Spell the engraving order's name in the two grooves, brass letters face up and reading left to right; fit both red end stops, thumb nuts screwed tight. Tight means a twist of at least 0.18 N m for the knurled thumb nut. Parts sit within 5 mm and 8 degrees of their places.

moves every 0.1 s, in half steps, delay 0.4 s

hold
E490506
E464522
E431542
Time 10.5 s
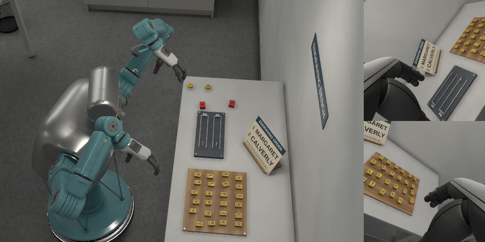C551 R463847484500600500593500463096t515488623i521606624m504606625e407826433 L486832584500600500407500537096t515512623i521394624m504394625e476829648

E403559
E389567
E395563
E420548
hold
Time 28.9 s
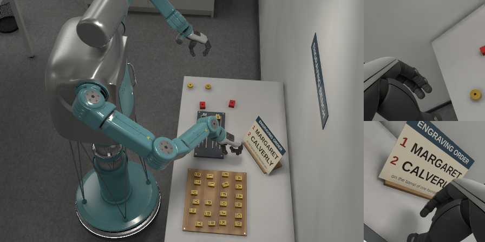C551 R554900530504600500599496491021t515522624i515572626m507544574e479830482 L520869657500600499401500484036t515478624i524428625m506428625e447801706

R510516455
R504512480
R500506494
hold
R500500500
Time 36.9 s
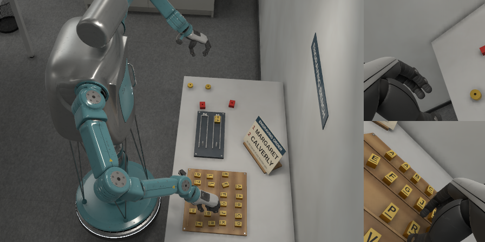C551 R525902467504600500599496489020t515522624i515572625m507543574e443816444 L520869657500600499401500484036t515478624i524428625m506428625e447801706

R499518502t500503500i500497500
R499518502t500505500i500495500
R500512500i500495500
R500508500t500504500i500495500
Rt500504500i500495500
Rt500504500i500499500
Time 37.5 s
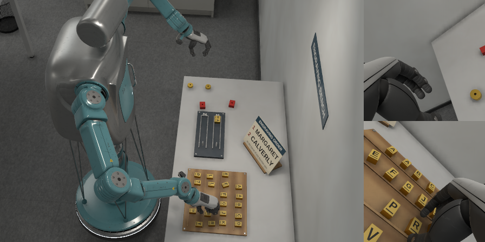C551 R525905467504600500599496489018t515524624i515570625m507543574e443818444 L520869657500600499401500484036t515478624i524428625m506428625e447801706

Rt501503499i501496499
Rt501507498i501491497m500500498
Rt501512497i502486496m500500497
R501498502m500500497
R502480506t501513497m500500497
R503462518t501513496m500500497
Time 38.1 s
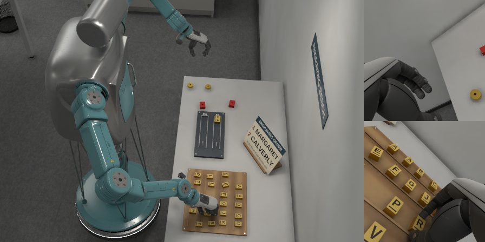C551 R525906467504600500599496489012t515528625i515566626m507543574e444818445 L520869657500600499401500484036t515478624i524428625m506428625e447801706

R507462550m500500497
R511474586e531504514
R515484606m500500497e547514524
R516492610
R515496612m500500497
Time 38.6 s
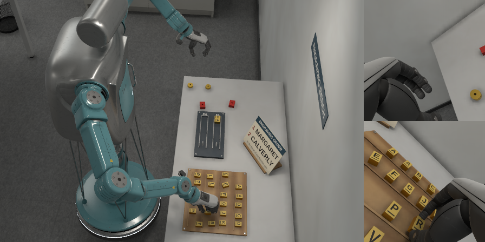C551 R525901470504600500599496489011t515529624i515564625m507544569e444817444 L520868657500600500401500484036t515478624i524428625m506428625e447801706

R515496612500498500500
R514496611m500501498e559526551
R514496611e560524559
R514496611e558526566
R514496611e555526571
